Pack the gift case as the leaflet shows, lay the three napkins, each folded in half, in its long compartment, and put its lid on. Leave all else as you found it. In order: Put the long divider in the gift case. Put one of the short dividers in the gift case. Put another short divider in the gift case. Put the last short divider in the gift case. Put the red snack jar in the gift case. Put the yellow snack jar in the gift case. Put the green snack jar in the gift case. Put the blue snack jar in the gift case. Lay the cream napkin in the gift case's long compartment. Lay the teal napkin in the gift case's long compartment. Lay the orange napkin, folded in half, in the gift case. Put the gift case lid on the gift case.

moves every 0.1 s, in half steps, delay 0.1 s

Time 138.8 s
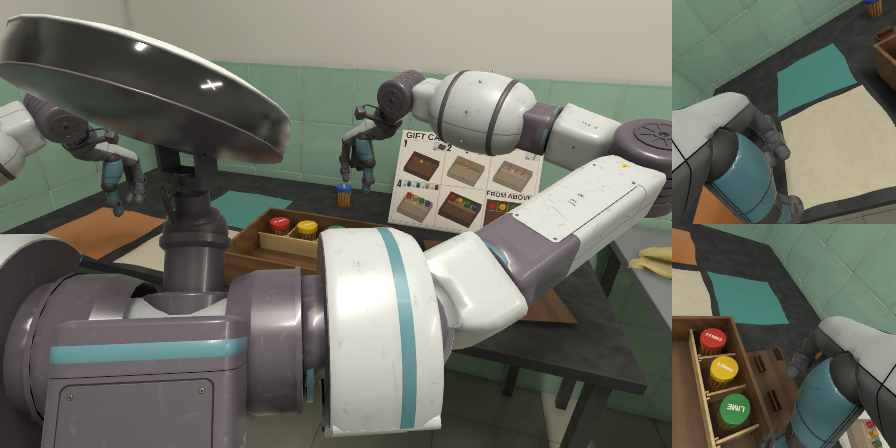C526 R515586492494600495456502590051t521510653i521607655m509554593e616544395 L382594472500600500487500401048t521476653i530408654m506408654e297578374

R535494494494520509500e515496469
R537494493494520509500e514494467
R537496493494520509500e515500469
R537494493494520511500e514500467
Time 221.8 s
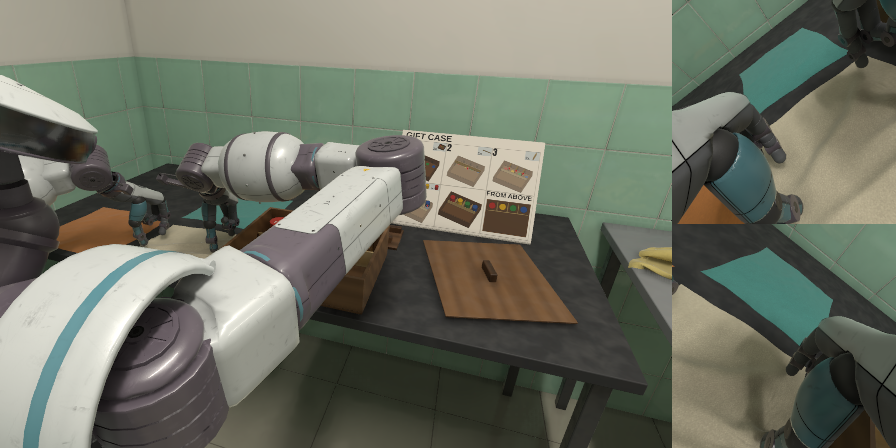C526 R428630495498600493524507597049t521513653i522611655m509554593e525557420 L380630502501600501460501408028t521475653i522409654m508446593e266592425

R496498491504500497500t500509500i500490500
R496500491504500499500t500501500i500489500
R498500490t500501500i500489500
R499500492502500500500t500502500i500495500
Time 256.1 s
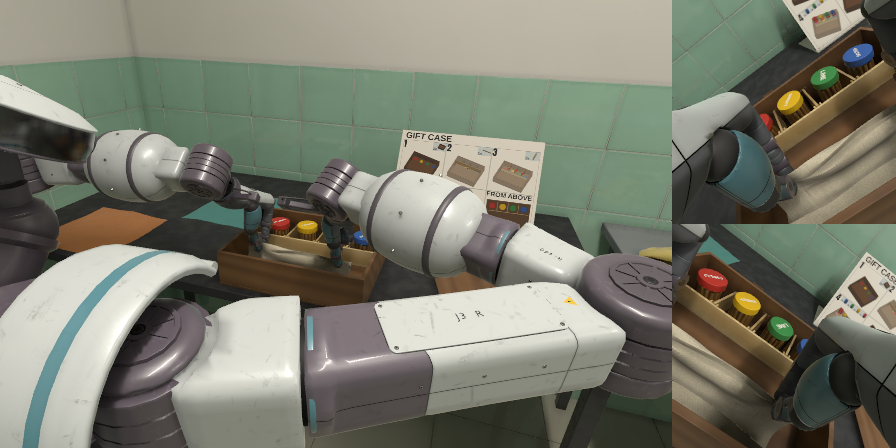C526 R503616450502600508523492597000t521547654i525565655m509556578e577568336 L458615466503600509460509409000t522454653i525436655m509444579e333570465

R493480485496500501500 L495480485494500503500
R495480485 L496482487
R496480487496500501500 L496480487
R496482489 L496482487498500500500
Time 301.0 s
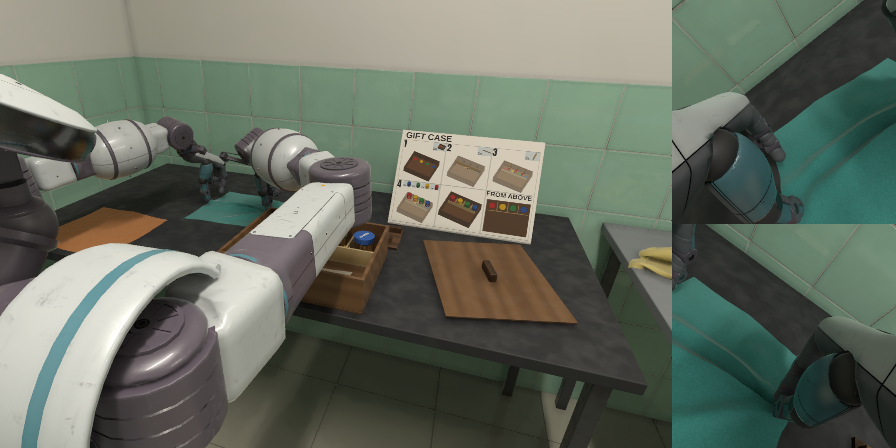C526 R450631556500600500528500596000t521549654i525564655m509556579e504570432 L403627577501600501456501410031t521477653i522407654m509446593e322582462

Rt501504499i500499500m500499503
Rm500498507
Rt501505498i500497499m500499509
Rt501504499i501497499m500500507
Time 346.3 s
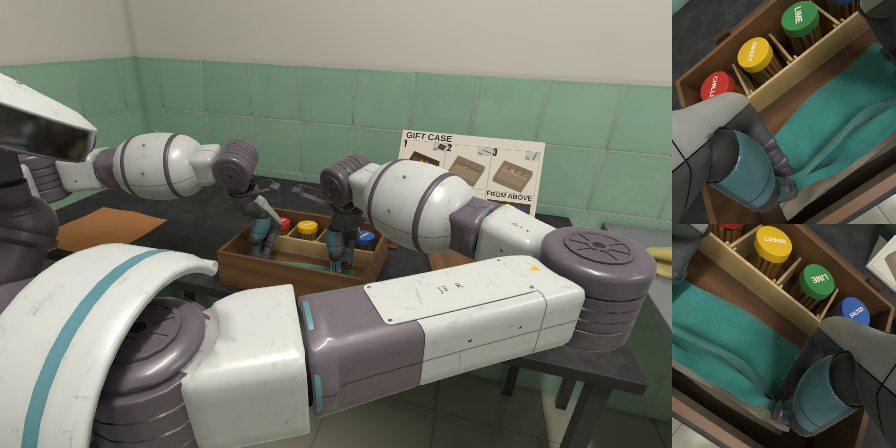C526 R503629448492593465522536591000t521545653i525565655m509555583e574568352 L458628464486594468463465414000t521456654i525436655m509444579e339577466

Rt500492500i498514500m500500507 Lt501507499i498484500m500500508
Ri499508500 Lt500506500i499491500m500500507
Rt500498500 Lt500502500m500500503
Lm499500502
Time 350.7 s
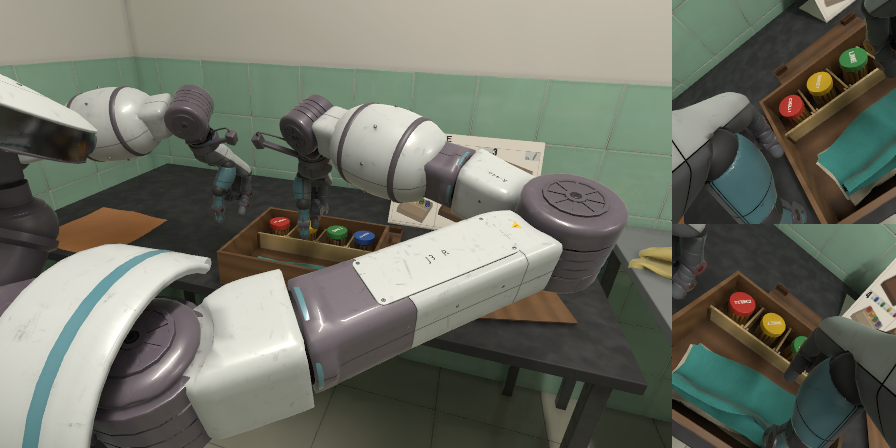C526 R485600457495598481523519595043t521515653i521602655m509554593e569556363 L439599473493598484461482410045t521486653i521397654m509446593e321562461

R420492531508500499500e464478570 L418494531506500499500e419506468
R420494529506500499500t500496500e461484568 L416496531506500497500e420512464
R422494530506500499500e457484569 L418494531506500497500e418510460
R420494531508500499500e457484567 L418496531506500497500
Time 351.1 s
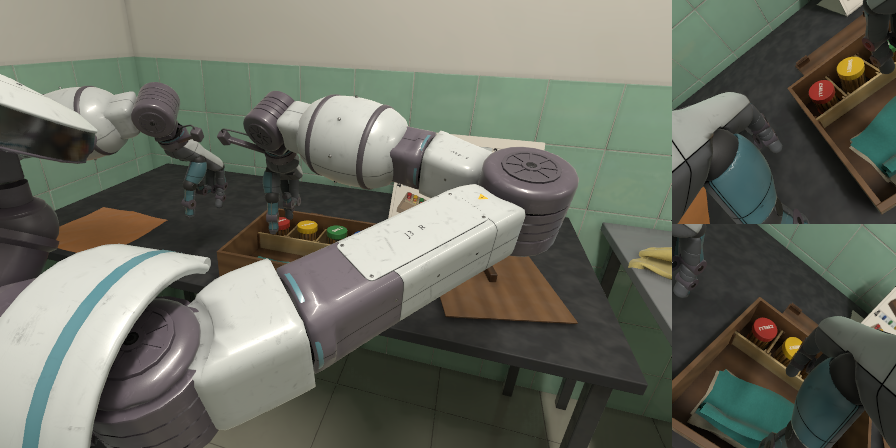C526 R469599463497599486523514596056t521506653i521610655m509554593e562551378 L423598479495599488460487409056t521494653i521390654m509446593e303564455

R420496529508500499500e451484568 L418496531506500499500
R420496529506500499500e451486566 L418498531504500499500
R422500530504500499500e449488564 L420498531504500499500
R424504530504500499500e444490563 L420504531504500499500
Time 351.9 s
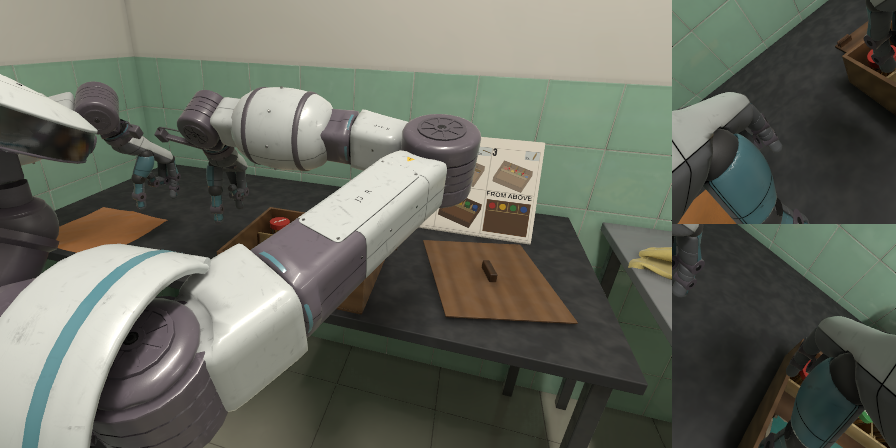C526 R438599475499600492524508597056t521506653i521610655m509554593e540546405 L390598492497600493460492409056t521494653i521390654m509446593e276568436

R424510530502500500500e438498552 L424510530502500500500
R424510530504500499500e436496548 L422510530502500500500
R424508528e435498546 L422508528504500499500
R423510526e433502545 L423512526
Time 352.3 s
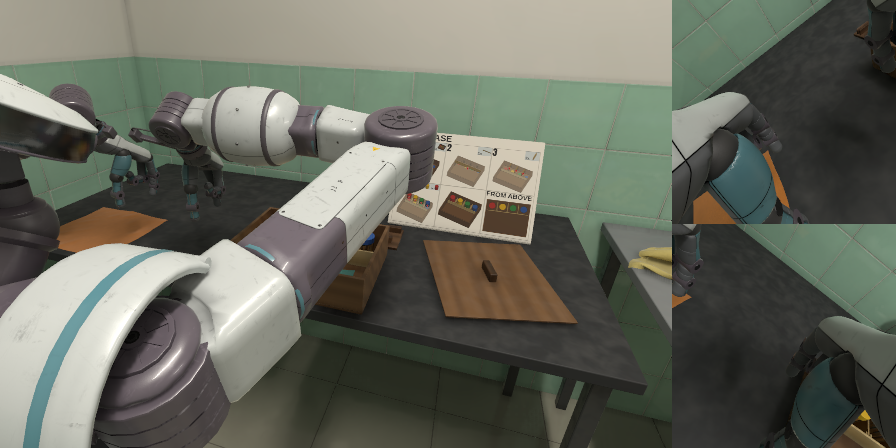C526 R422601482499600494524506597056t521506653i521610655m509554593e526545416 L374600498498600494460494409056t521494653i521390654m509446593e266570426

R424506530504498501500e432500541 L424506530504498499500
R426512530e430502539 L424512528
R426508530e429502537 L424508530
R424506528504500499500e427500535 L424508530502500500500
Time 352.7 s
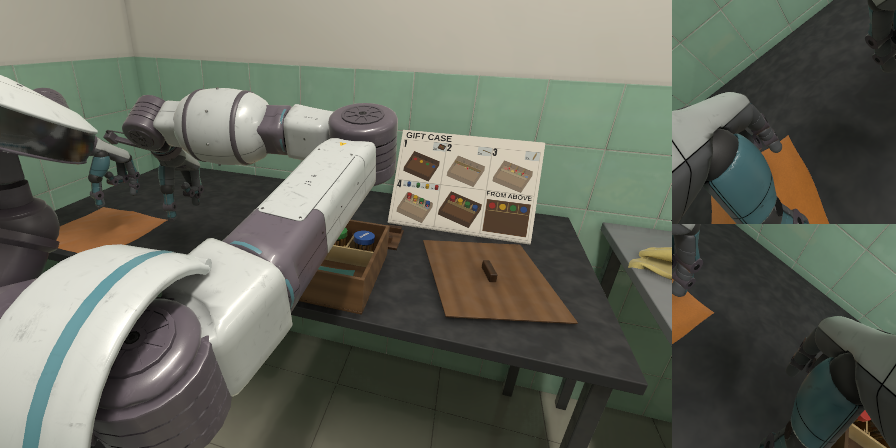C526 R407603488499600495523505597056t521506653i521610655m509554593e512545424 L359602504498600496460496408056t521494653i521390654m509446593e258572417

R424510528e426504532 L424510528
R424510528e426506530 L422510528504500499500
R424510530502500502500e424508528 L422510530
R426512530504500499500e425506524 L422510530
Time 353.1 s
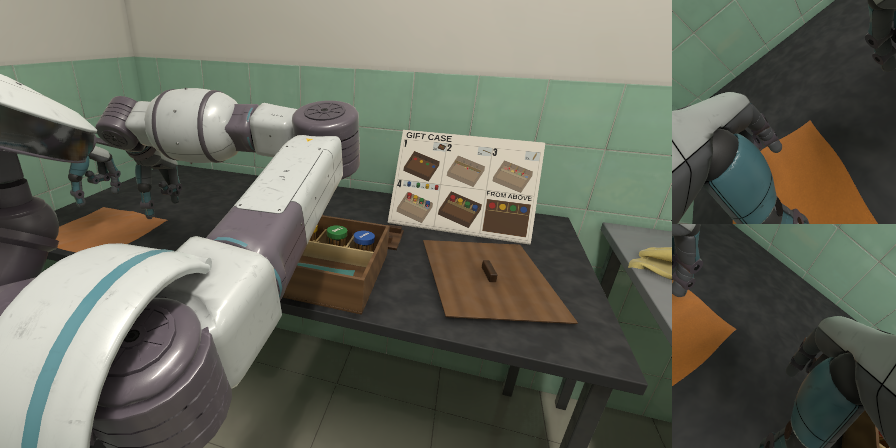C526 R391605494500600496523504597056t521506653i521610655m509554593e497545431 L343604510499600498460497408056t521494653i521390654m509446593e253572409

R426508530e423506522 L424508530502500498500
R424508528e424506518 L424508528504500497500e485498472
R424512528504500501500e426508515 L424512528
R426506530 L424504530504500499500e490496477
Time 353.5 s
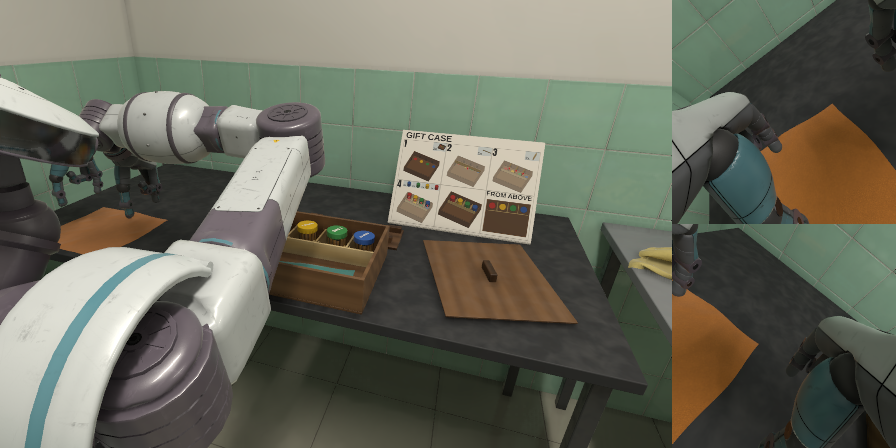C526 R375607500500600497523503597056t521506653i521610655m509554593e481547436 L327606516500600499460499408056t521494653i521390654m509446593e250573404

R431510525 L429510525
R439510523502500500500 L437512523
R449504521 L449504521502500500500
R466504512 L466502512
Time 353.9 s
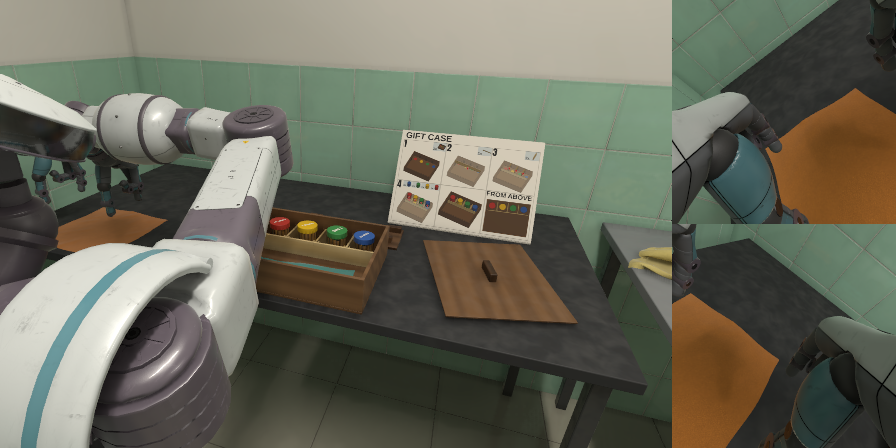C526 R362609505500600499523501597056t521506653i521610655m509554593e466549438 L313608522500600500460500408056t521494653i521390654m509446593e248573400

R481502506e480496500 L481500506
R492500503e490496500 L492500503
Re500494498
hold
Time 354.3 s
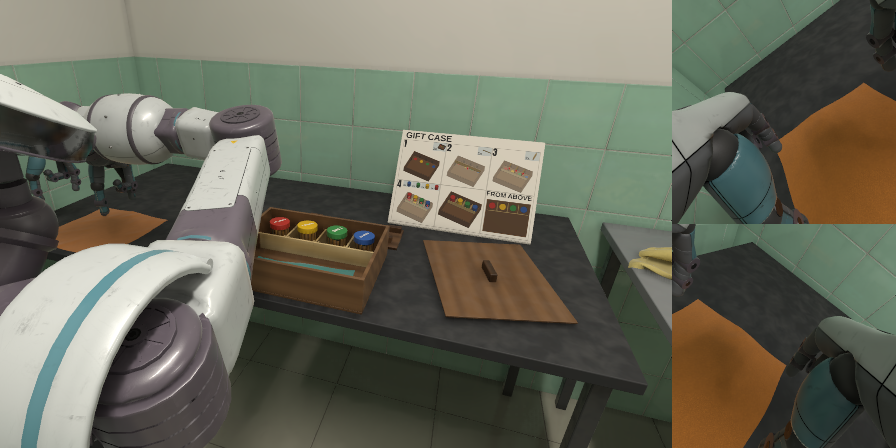C526 R358609506500600499523501597056t521506653i521610655m509554593e460549438 L310608523501600501460501408056t521494653i521390654m509446593e248573399

hold
R500506500t500498500i500502500 L500506502t500501500i500499500
R501510504t500495500i500506500 L501510506t500504500i500495500
R500520510500502500500t500492500i500509500e497534507 L502520510t500508500i500492500
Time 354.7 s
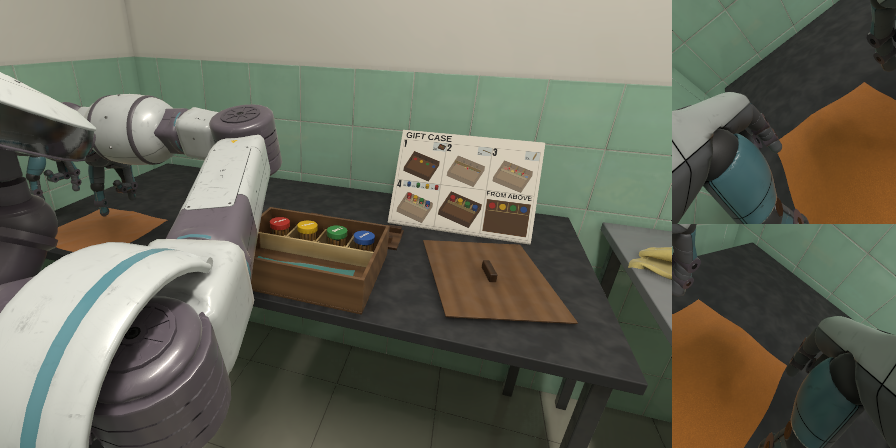C526 R358610507500600500523500597058t521505653i521611655m509554593e460549438 L310608524500600501460501408057t521495653i521389654m509446593e248573399

R499528514502504500500t500493500e496552509 L501526516t500508500i500492500
R499536514500504500500e493546507 L499534518500502500500
R499534516500504500500e491526504 L500534520
R499534516500504500500 L501534518
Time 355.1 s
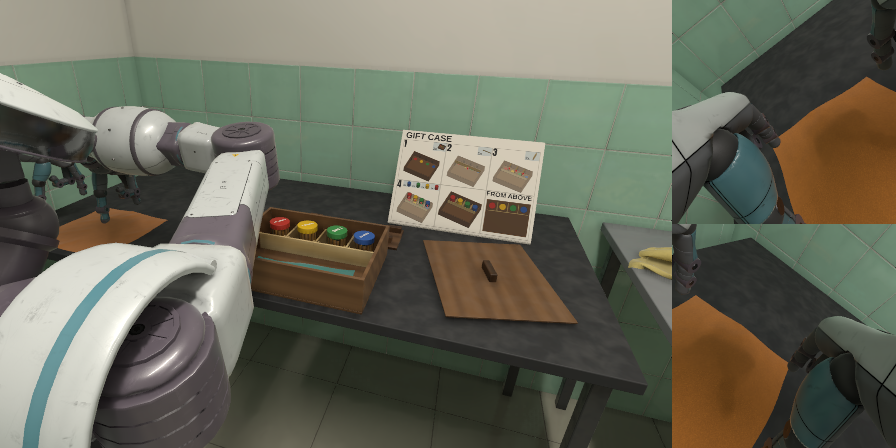C526 R358615509500600500525500597070t521497653i521619655m509554593e459557440 L310614527500600500459500409070t521503653i521380654m509446593e249574401

R497536517 L502534520502502500500
R497536519500504500500 L502536520
R497536517e487540504 L502536520500502500500
R499534514502504500500e491552504 L499534518
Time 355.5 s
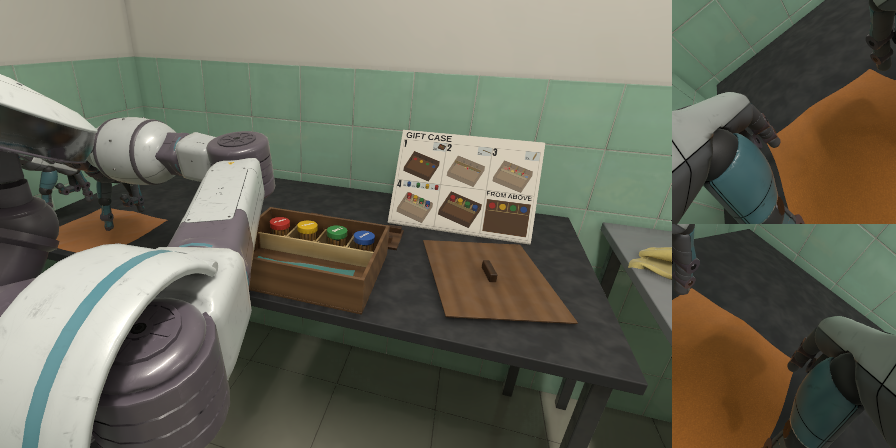C526 R357622513500600499528501596070t521496653i521619655m509554593e456561440 L310621531501600501458501409071t521504653i521380654m509446593e250576404

R501534514 L499534518
R500530512500502500500 L502528514500502502500
R499526508500502500500 L501524508
R498522502 L501520504
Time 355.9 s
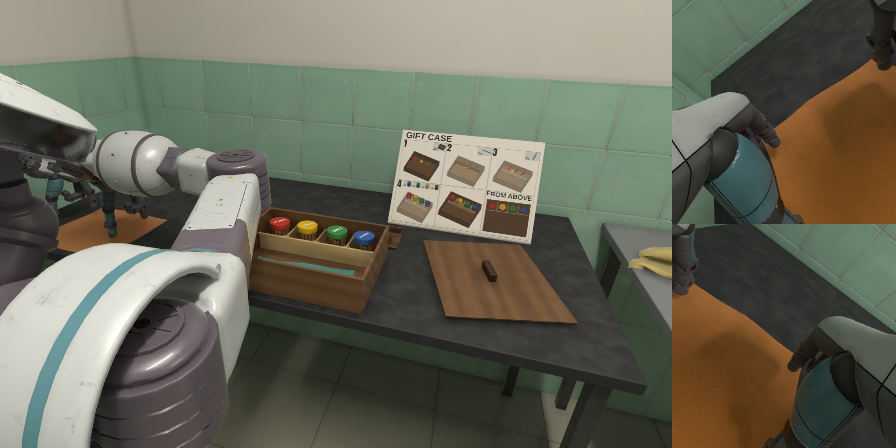C526 R357629516500600499530501596070t521496653i521619655m509554593e454570441 L310628534500600500457500410071t521504653i521380654m509446593e252578407

R500520500 L498520500
R500516500 L500516500
R500514500 L500514500
R500512500 L500512500
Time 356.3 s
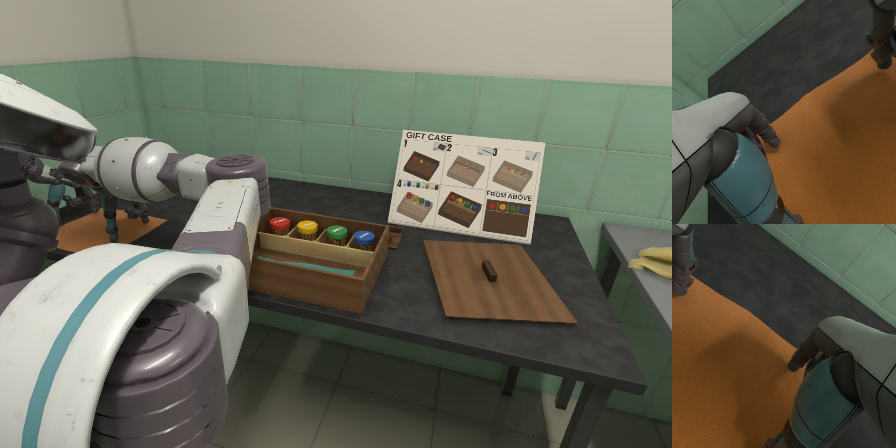C526 R357633516500600500530500595070t521496653i521619655m509554593e454572441 L310631535500600501457500410071t521504653i521380654m509446593e252578407

R500512500 L500510500
R500508500 L500508500
R500506500 L500508500
R500504500
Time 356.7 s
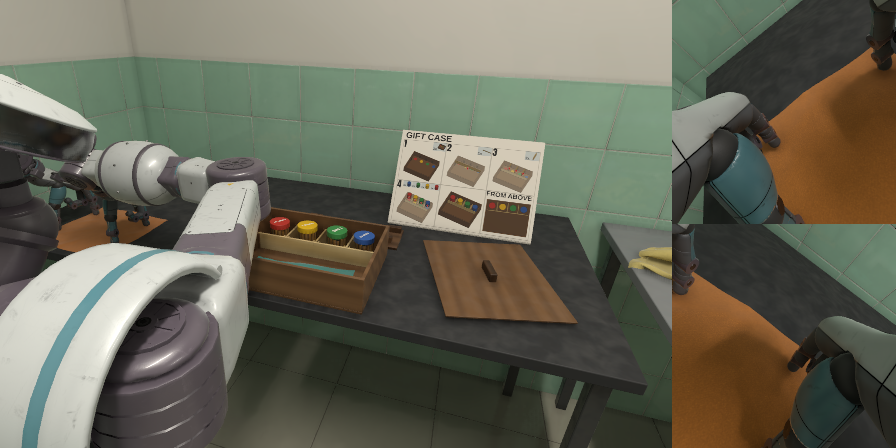C526 R357635516500600500530500595070t521497653i521619655m509554593e454574441 L310633535500600501457501410071t521504653i521380654m509446593e252579407

L500504500
Lt501500500
R500504500
hold
Li501501500
hold
Lt501499500
R500502500 L500502500
Ri501499500
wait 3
Rt500503500i499497500 Lt501495500i500505500
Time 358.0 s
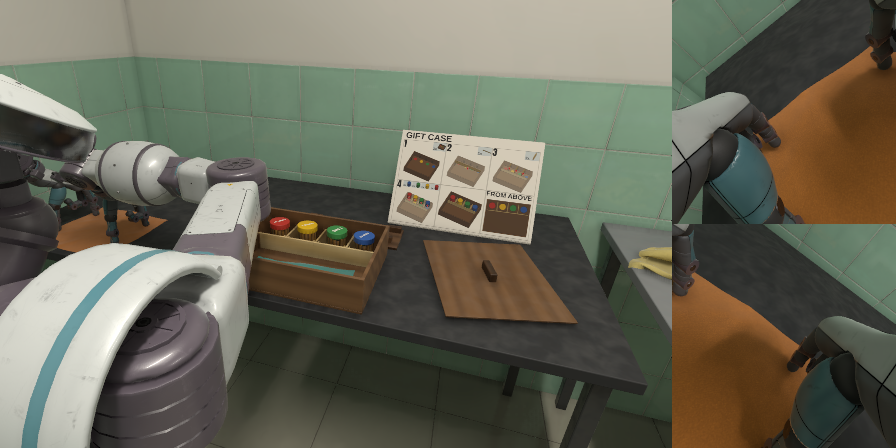C526 R357635516500600500530500595069t521497653i522618655m509554593e454574441 L310634535500600501457500410070t521503653i522381654m509446593e252579407

Rt500504500i499495500 Lt501494500i500506500
Rt500505500i500495500 Lt500493500i499506500
Rt500505500i500495500 Lt500493500i500506500
Rt500505500i500495500 Lt500493500i500507500
Rt500505500i500495500 Lt500493500i500507500
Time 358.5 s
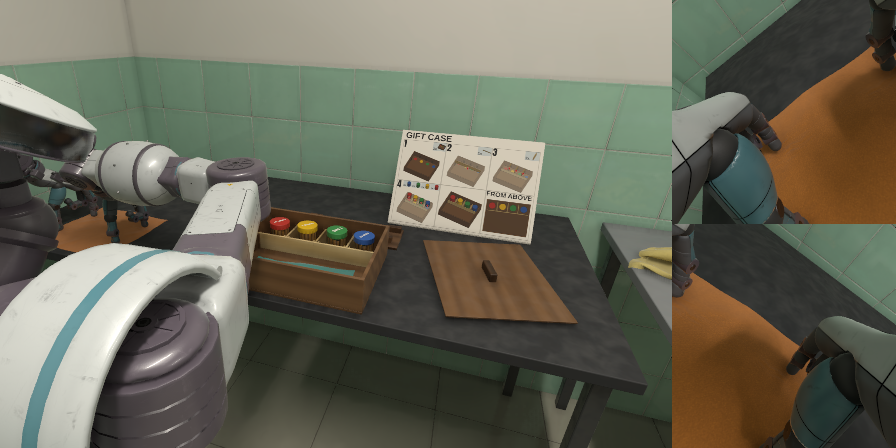C526 R357635516500600500530500595063t521501653i521613654m509554593e454574441 L310634534500600501457500410060t521497653i521388654m509446593e252579407

Rt500506500i500494500 Lt500493500i500507500
Rt500506500i500494500 Lt500493501i500507501
Rt500506500i500494500 Lt500493501i500507501
Rt500506500i500494500 Li500506500
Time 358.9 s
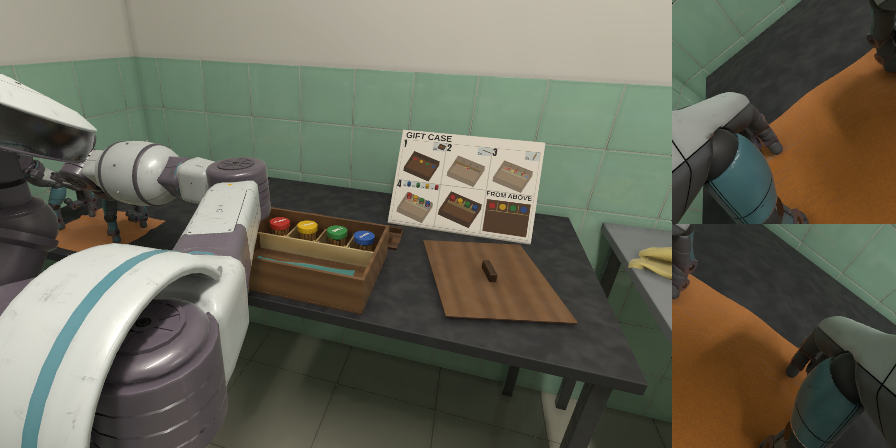C526 R357635516500600500530500595056t521505653i521607654m509554593e454574441 L310633535500600501457501410051t521491653i521394655m509446593e252579407

Rt500506500i500494500
Rt500506500i500494500 Li500504500
Rt500506500i500494500 Li500505500
Rt500506500i500494500 Li500505500
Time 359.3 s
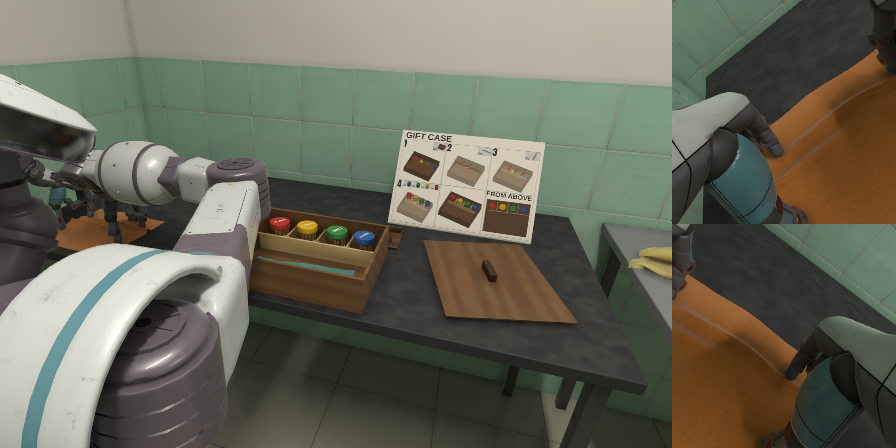C526 R357635516500600500530500595049t521509653i521602654m509554593e454574441 L310633534500600501457500410047t521489654i521399655m509446593e252579407

Rt500506500 Lt501496500i501505500
Rt500506500i500495500 Li501505500
Rt500506500i500495500 Li501505500
Rt500506500 Lt500495500i500505500
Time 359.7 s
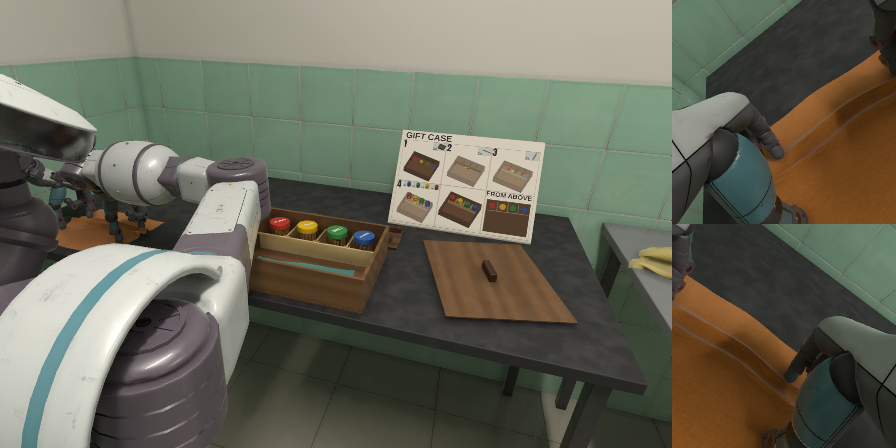C526 R357635516500600500530500595043t521514653i521599654m509554593e454574441 L310633535500600501457501410044t521488654i521402655m509446593e252579407

Ri500495500 Li500505500
Rt501505500i501495500 Lt500495500i500505500
Ri501495500 Li501505500
R498504500t500505500 Lt501495500i501506500
Ri500495500 Li501506500
Rt500504500i500495500 Lt500495500
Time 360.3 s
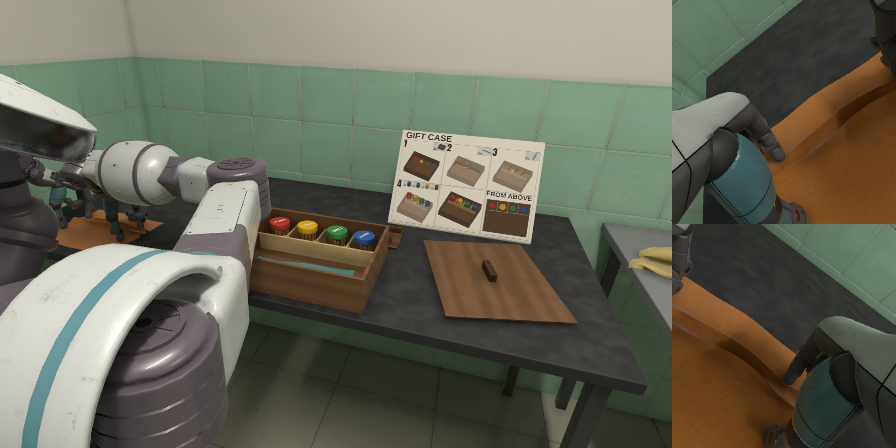C526 R357635516500600500530500595036t521518653i522595655m509554593e454574441 L310633535500600501457501410038t521485654i522406655m509446593e252579407

Rt500504500i500495500 Lt500495500i501506500
Rt501504500i501494500 Lt500495500i501507500
Rt501504500i501494500 Lt500494500
Rt500505500i501494500 Lt500494500i501508500
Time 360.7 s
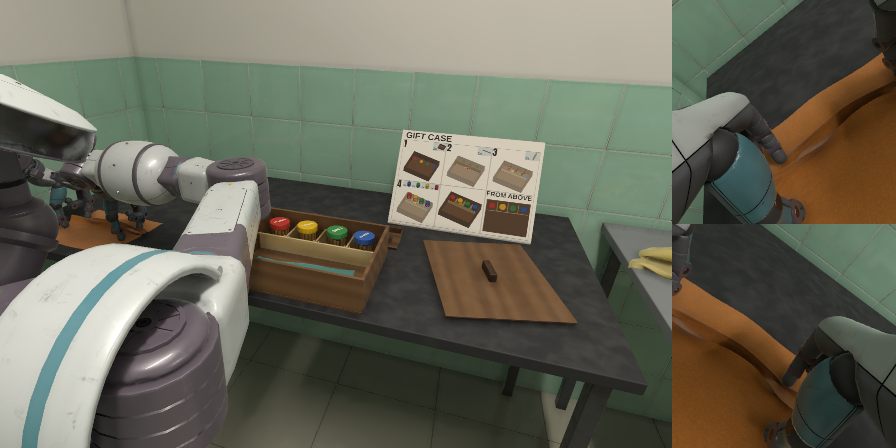C526 R357634516500600500530500595031t521522653i522592655m509554593e454574441 L310633535500600501457501410032t521480654i522410655m509446593e252579407

Ri501493500 Li501508499
Rt500504500i501493499 Lt500494499i501509499
Rt500504500i501492499 Lt500494499i501509499
Rt500504500i501492500
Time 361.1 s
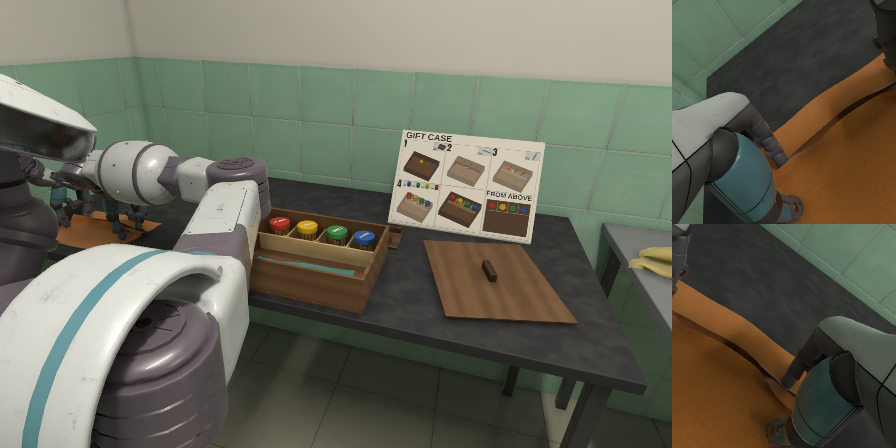C526 R357634516500600500530500595024t521526653i522587655m509554593e454574441 L310633534500600501457501410023t521475653i523417655m509446593e252579407

Rt500504500 Lt500496500i500506500
Rt500505500i500495500 Lt500497501i501507500
Rt500505500i501493500 Lt500497500i501507499
Rt500505500i501493500 Lt500495500i501509499
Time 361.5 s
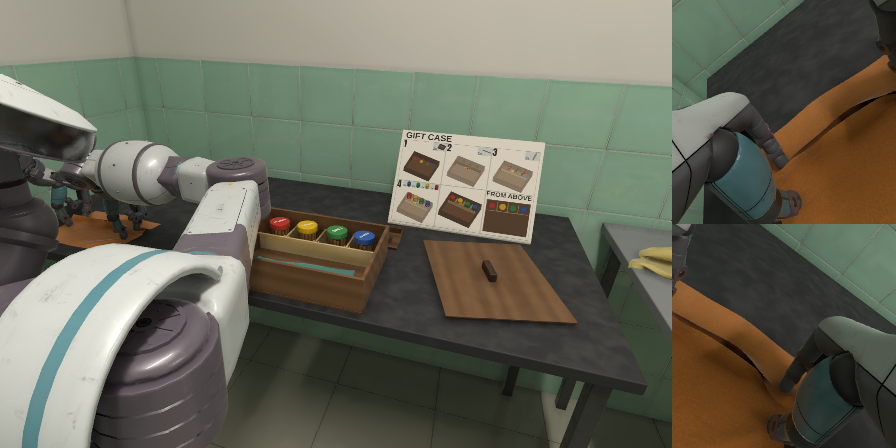C526 R357634516500600500530500595017t521531653i523582655m509554593e454574441 L311633535500600501457501410017t521470653i523420656m509446593e252579407

Rt500505500i501492499 Lt500494500i501509499
Rt500505500i501490499
Rt500505500i501490499 Lt500495500i501509499
Rt500505500i501490499 Lt500495500i501509499
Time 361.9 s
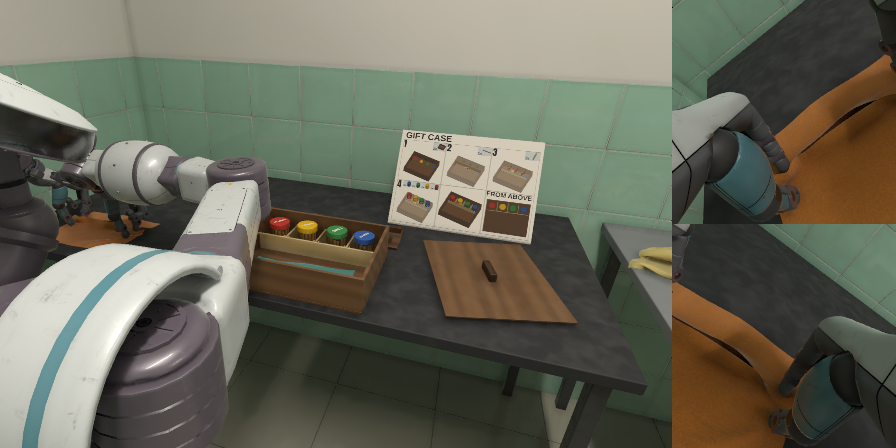C526 R357634516500600501530499595009t521537653i523578656m509554593e454573441 L311633535500600501457501410008t522464653i524425656m509446593e252579407

Rt500505500i502489499 Lt500495500i502510499
Rt500505500i502489499 Lt500495500i502510499
Rt500505500i502488498 Lt500495500i502510498
Rt500505500i502489497 Lt500495500i501510498
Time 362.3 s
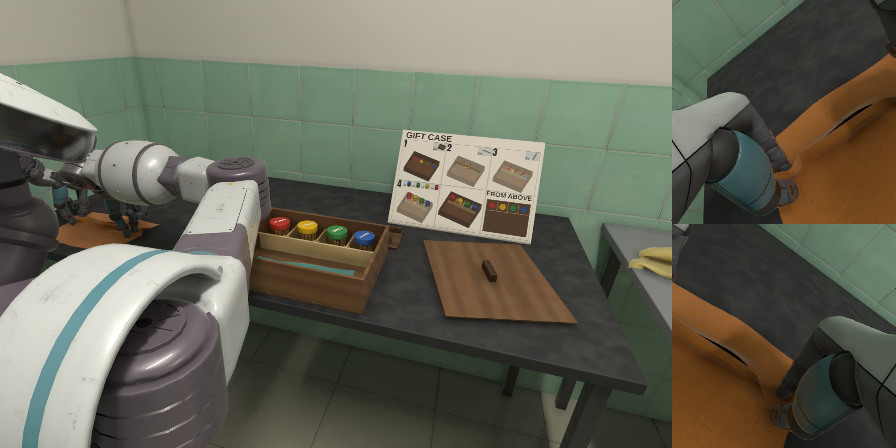C526 R357634516500600501530499595000t522543653i525570656m509554593e454573441 L310633535500600501457501410000t522457653i525431656m509446593e252579407

Rt500505500i500496499 Lt499495500
Rt500505500i499501500 Lt500498499
Rt500506500 Lt500495498i501509498m500500498
Rt500507499 Lt501492497i502512496m500501496
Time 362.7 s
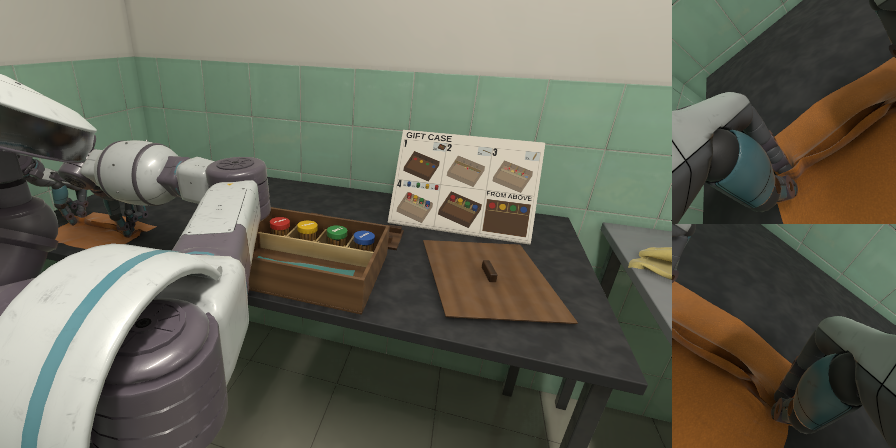C526 R357634515500600500530500595000t521547654i525563655m509554593e454574441 L310633534500600501457501410000t522455654i525435655m509446593e252579407

Rt501509499
Rt501507498i501495499 Lt501489497i502512496m500500496
Rt501511496i501492497m500500497 Lm500500496
Rt501513495i502489496m500499496 Lm500500496
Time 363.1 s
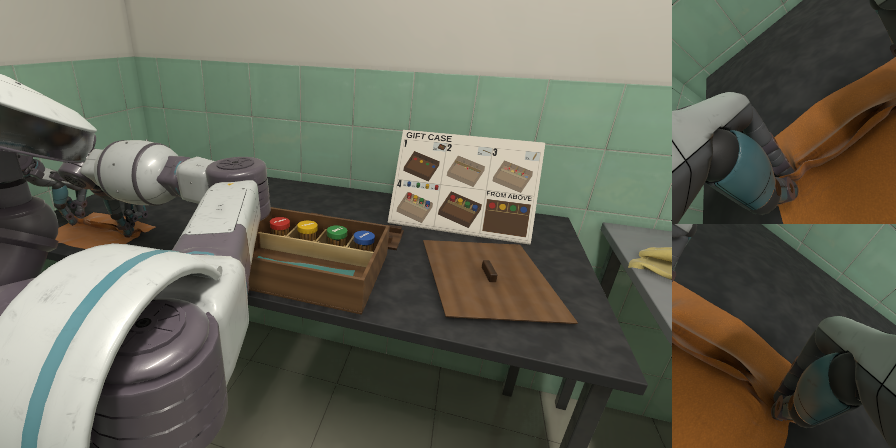C526 R357634515500600500530500595000t521548655i525563655m509554593e454574441 L310633535500600501457501410000t522457654i525437655m509446588e252579407

Rm500500496 Li502511496m500500496
Rm500500496 Lm500500496
Rm500500496 Lm500500496
Rm500500496
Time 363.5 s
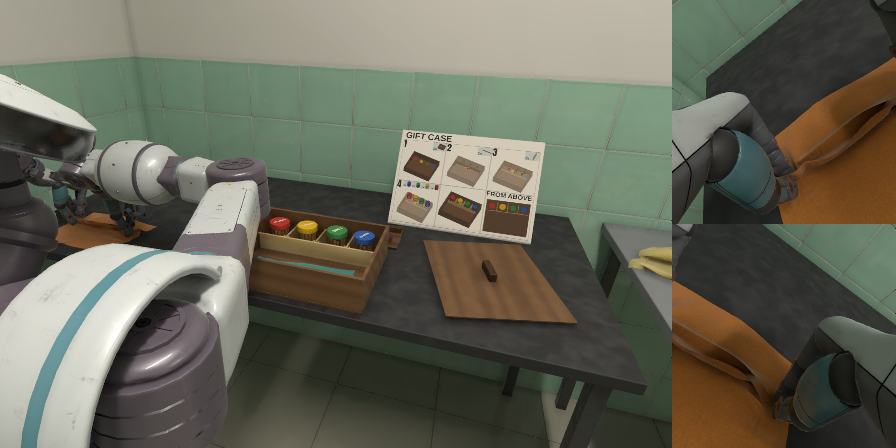C526 R357634515500600500530500595000t521548654i526562654m509554587e454574441 L310633535500600501457501410000t522457654i525437654m509446582e252579407

R503502504m500500496 L498504500m500499498
R503500504m500500496 L498500500
R500494502m500500496 L500494500m500498498
R500490500m500501497 L500490500e497488496
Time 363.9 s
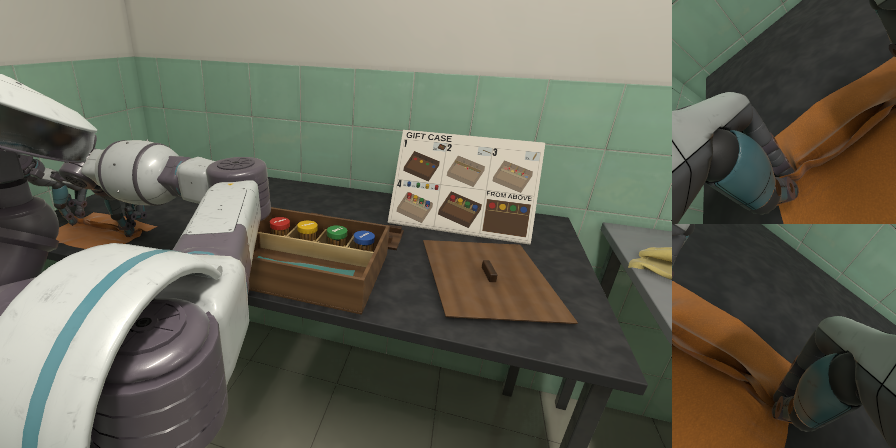C526 R357634516500600500530500595000t520548654i526562654m509554582e454574441 L310633535500600500457500410000t522457654i525437654m509445580e252579407

R500486500m500501498e500486500 L500486500e498490498
R500486500m500501499 L500484500
R500486500m500501499 L500486500
R500490498 L500488500
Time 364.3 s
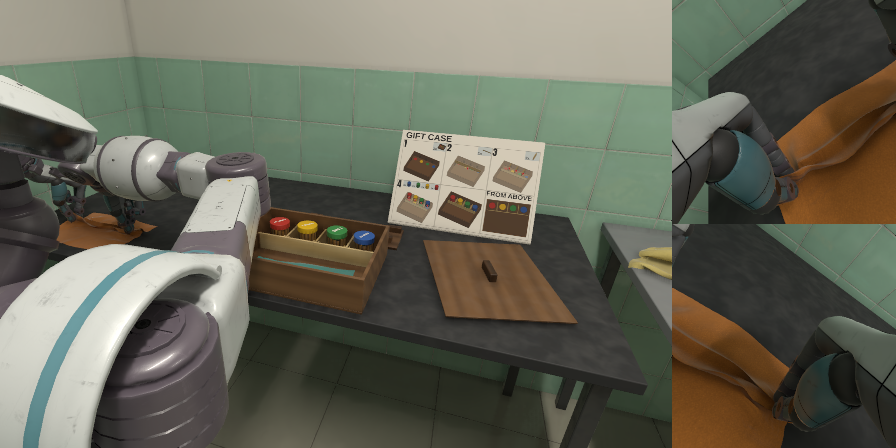C526 R357631516500600500530500595000t520548654i526562654m509556579e454571441 L310630534500600501457501410000t522457654i525437654m509444578e252578407

R500492500 L500492500
R500494500t502510497i501496498 L500494500
Rt502507499i500499500m500499501
R500498500t501506498m500499504
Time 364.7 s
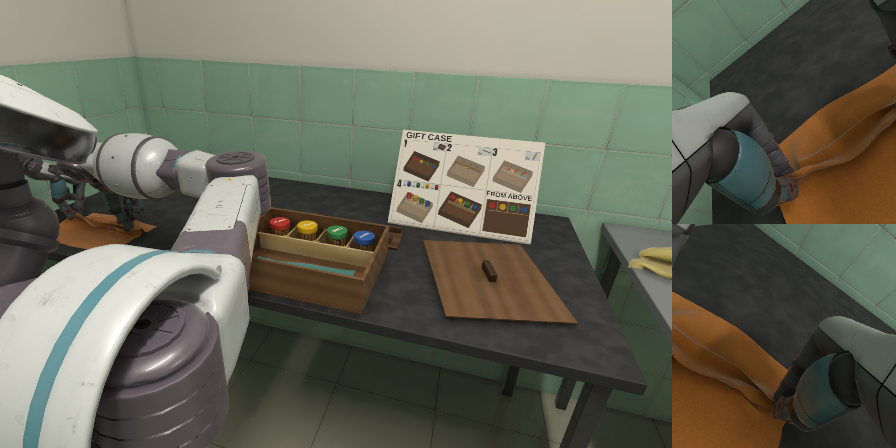C526 R357630516500600500530500595000t520549654i526564655m509556579e454571441 L310628535500600501457501410000t522457654i525437654m509444578e252577407

Ri500498499m500499505
Rt501503499i500498500m500499506
Rt502505498i501497499m500499505
Rt501503499i500499500 L500500500
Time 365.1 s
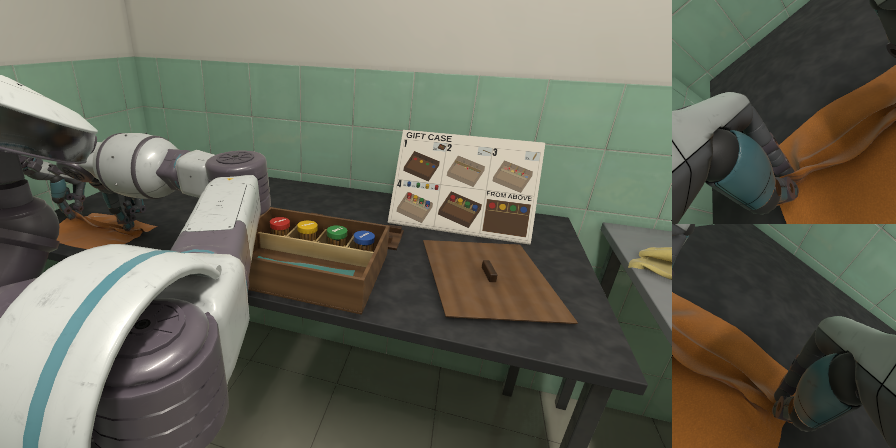C526 R357630516500600500530500595000t520549653i525565655m509554585e454570441 L310628535500600501457501410000t522457654i525437654m509444578e252577407

Rt501494500i499507501m500500503 L500498500
R498498500t501484500i498517501m500500505 L500494500
R498496500t501481500i498520500m500500505 L500488500
R498494500 L498486500
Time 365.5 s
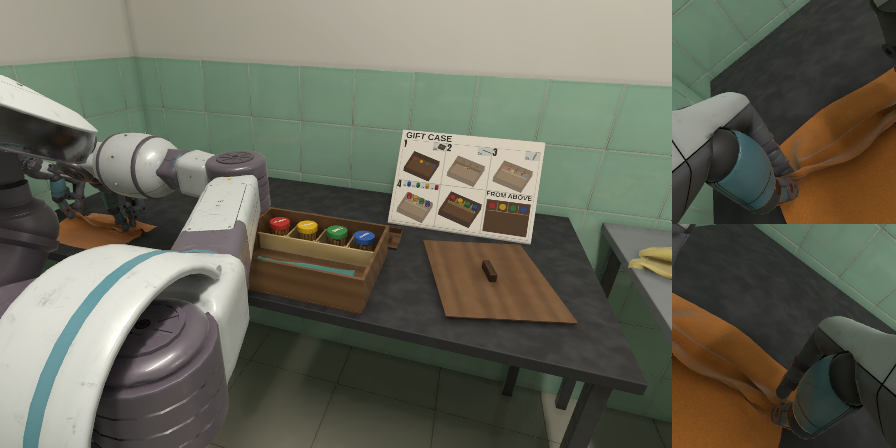C526 R357629516500600500530500595006t521539653i524577656m509554590e454570441 L310628535500600501457501410000t522457654i525437654m509444578e252577407

R498494500t500494500i499506499 L498484500
R498494500 L500482500
R498494500 L500482500
R498494500 L498482500
